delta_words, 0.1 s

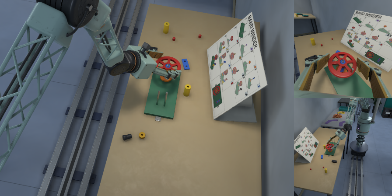R 175 1214 1084, 66 57 49, 60 0 -80, 118. Base. Camera 1331, 5 80 59, 100 -7 0

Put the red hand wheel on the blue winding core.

R right 0 tipaway 0 open 13 B500500500
